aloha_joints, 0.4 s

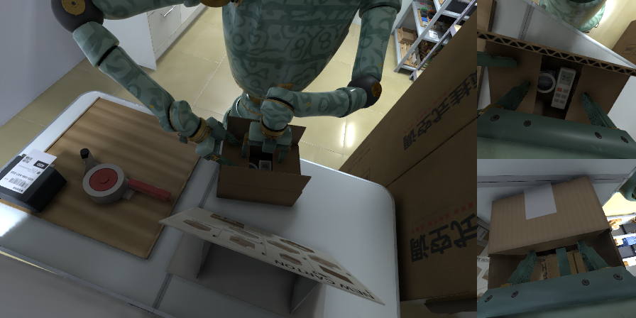R joints 85 77 -124 121 -46 15 86, 356 -215 113, 24 75 -62, -95 30 0, 79. L joints 61 -12 -77 79 92 -125 109, 376 -132 113, 0 0 -100, 31 95 0, 100. Torso joints 289. Base. Camera 764 -375 723, -52 22 -82, 23 97 12
[1.067, -0.206, -1.348, 1.385, 1.612, -2.181, 1.900, 0.91, 1.482, 1.345, -2.160, 2.114, -0.799, 0.257, 1.494, 0.72, 0.289, 0.000, 0.000, 0.000]

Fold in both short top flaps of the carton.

[1.061, -0.205, -1.346, 1.381, 1.600, -2.170, 1.889, 0.91, 1.796, 1.274, -2.467, 2.160, -1.224, 0.199, 2.026, 0.72, 0.289, 0.000, 0.000, 0.000]
